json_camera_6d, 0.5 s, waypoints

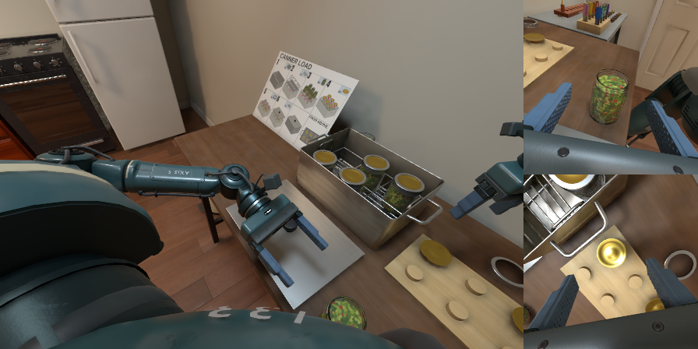R 425 69 429, -3 64 77, 99 -8 11, 80. L 78 156 399, 66 67 -33, -73 47 -49, 88. Base. Head 33 43. Camera 521, 0 -73 -68
{"right": {"position": [0.425, 0.069, 0.429], "rotation": [-0.131, -0.767, 0.628, 0.991, -0.081, 0.108], "gripper": 0.080}, "left": {"position": [0.078, 0.156, 0.399], "rotation": [0.172, -0.566, -0.806, -0.732, 0.474, -0.489], "gripper": 0.088}, "base": [0.000, 0.000, 0.000], "head": [0.583, 0.750]}

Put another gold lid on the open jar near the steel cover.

{"right": {"position": [0.425, 0.069, 0.429], "rotation": [-0.130, -0.767, 0.629, 0.991, -0.081, 0.106], "gripper": 0.080}, "left": {"position": [0.078, 0.156, 0.399], "rotation": [0.173, -0.566, -0.806, -0.732, 0.474, -0.490], "gripper": 0.088}, "base": [-0.006, -0.021, 0.035], "head": [0.580, 0.750]}
